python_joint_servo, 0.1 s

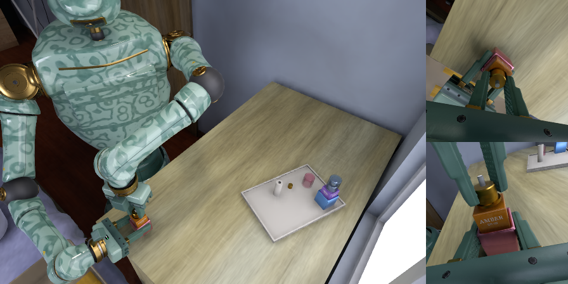R joints 48 23 -38 71 -96 102 -121, 496 -54 799, -31 93 -21, 95 31 -1, 46. L joints 114 -2 -110 80 -101 87 -171, 498 -58 861, 0 1 -100, 69 72 1, 23. Torso joints 220. Base. Camera 951 -36 1542, -63 30 -71, 43 90 0
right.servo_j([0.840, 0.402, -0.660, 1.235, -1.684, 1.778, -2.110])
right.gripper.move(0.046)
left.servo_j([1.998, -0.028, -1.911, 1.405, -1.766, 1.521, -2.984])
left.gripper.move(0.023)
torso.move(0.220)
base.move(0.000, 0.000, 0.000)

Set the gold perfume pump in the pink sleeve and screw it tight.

right.servo_j([0.840, 0.401, -0.661, 1.232, -1.684, 1.779, -2.113])
right.gripper.move(0.038)
left.servo_j([1.996, -0.027, -1.912, 1.407, -1.767, 1.519, -2.982])
left.gripper.move(0.040)
